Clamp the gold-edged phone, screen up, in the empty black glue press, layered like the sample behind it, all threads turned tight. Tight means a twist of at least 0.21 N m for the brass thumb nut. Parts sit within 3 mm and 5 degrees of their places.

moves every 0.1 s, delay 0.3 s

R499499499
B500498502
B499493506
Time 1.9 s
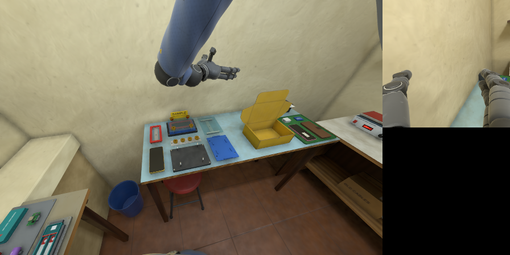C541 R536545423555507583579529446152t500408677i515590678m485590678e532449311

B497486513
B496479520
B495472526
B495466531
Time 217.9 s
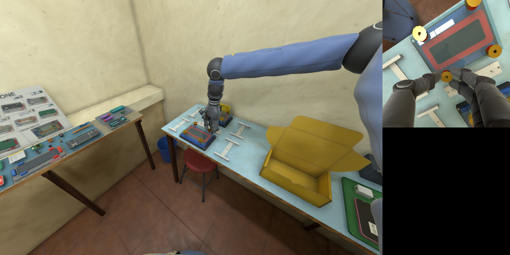C541 R529630398500600500476500597018t500477676i515518678m485517678e618515343

R499488499t500494500i500508500m500509499e499492497
R499484499t500496500
R499482500m500506500e498488496
R499486500e496486496
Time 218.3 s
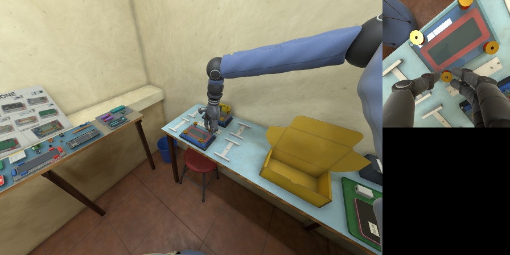C541 R529628398500600500477500597025t500474677i515522678m485521678e617510342

Re497494499
R499498499
hold
hold
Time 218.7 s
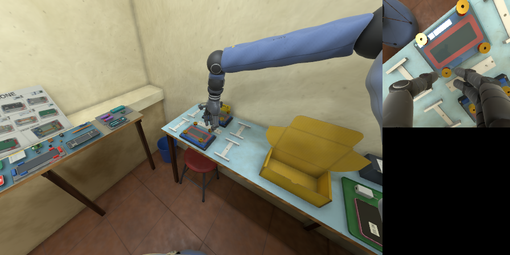C541 R529622398500600500476500597035t500470677i515528678m485528678e616505340

hold
Ri500501500m500501500
Rt500491503i500509503m500509503
Rt500472506i500528505m500528505
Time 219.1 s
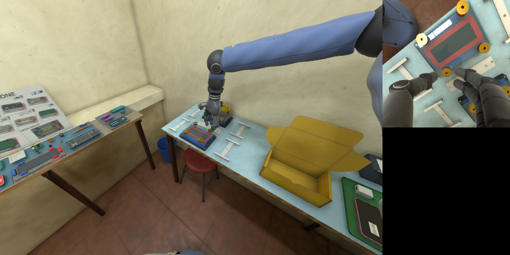C541 R529623398500600500476500597035t500470677i515528678m485528678e616505340

Rt500449503i500549503m500549503
Rt500450498i500551498m500551498
Rt500465495i500534496m500534496
Rt500483495i500520495m500520495
Rt500491497
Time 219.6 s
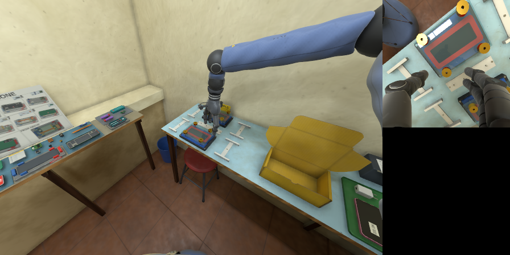C541 R529623398500600500476500597122t500426682i515571683m485571683e616505340

hold
hold
R494499499500489500500t500505500i500496500m500496500
R489499498500477500500t500513500i500488500m500488500e490495503
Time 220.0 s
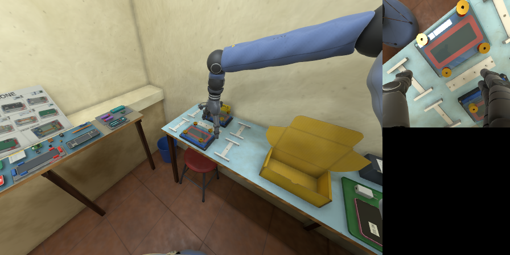C541 R529623398500600500476500597152t500408677i515590678m485590678e616505340

R486498498500465500500m500488500e485491503
R484498498500458500500t500511500i500489500m500489500e484489502
R485499498500454500500t500508500i500490500m500489500e483489502
R486498498500452500500t500507500i500489500m500489500e484488501
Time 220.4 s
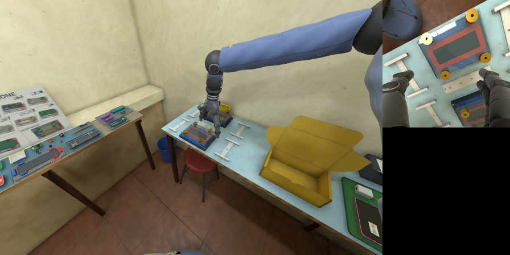C541 R526623398500600500447500585139t500418677i515580679m485580679e612502341

R487498498500452500500t500505500i500489500m500489500e484489501
R487499498500452500500t500506500i500489500m500489500e484489501
R488499499500452500500t500507500i500489500m500489500e484488500
R488499498500453500500t500508500i500489500m500489500e484488499
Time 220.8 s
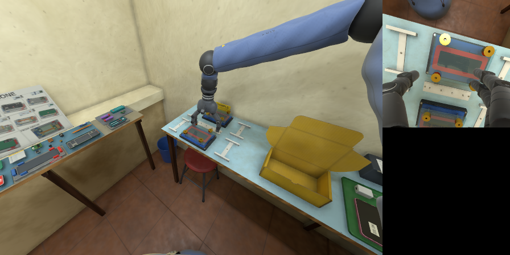C541 R520623397500600500404500529118t500427677i515568678m485568678e604496341

R488498498500453501500t500508500i500489500m500489500e484488498
R488498498500452500500t500509500i500489500m500489500e483487498
R489498499500452500500t500509500i500489496m500488495e482487499
R489498499500452500500t500509500i500488491m500488490e482487498
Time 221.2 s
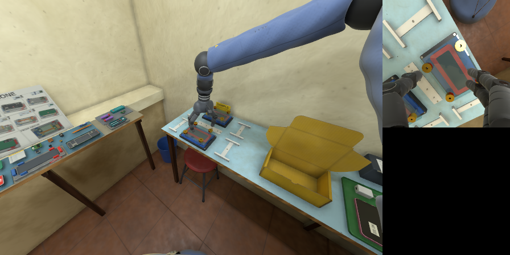C541 R515622397500600500410500457097t500435677i515555678m485555678e597489340

R490499498500452500500t500509500i500488485m500488484e482488497
R489499498500452500500t500509499i500488485m500489486e481488497
R489499498500452500500t500511492i500489490m500490491e480487497
R489498499500452500500t500512487i500490495m500491496e480487496
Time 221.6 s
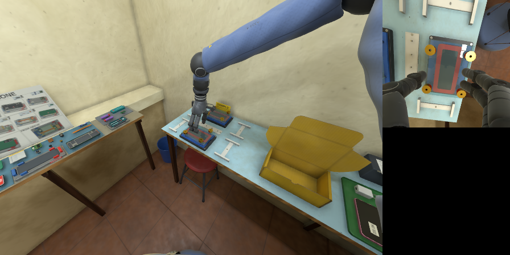C541 R511622397500600500462500407071t500446677i515540670m485539669e589482339

R489498499500452501500t500512484i500498499m500497499e480488495
R490499499500452501500t500512488i500496500m500496500e479488495
R490498498500453500500t500509493i500498500m500498500e478488495
R488498498500452500500t500507498e476489495
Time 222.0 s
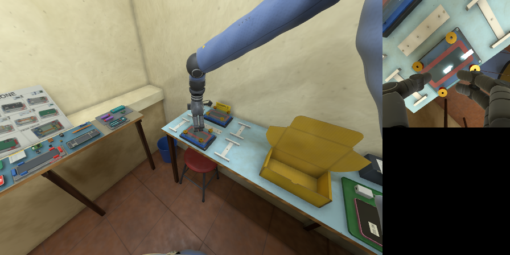C541 R506622396500600500534500406045t500461665i515528660m485529660e579476337

R488499498500452500500t500497504e476489495
R488499498500452500500t500496503i500497499m500497499e475489494
R488498499500452501500t500501499i500499500m500499500e475490493
R489499499500452501500t500505497i500501500e474491493
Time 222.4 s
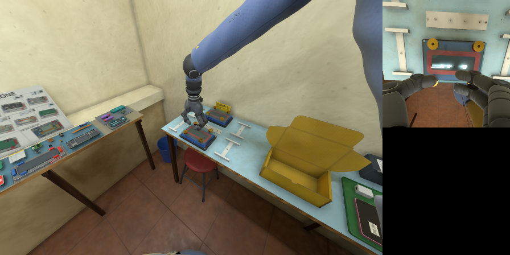C541 R502623396500600500588499453035t500469659i515527660m485527660e568470334

R488499498500452500500i500501500m500501500
R486500498500452500500t500503499
R486501498500453500500
R487502498500456500500t500501500
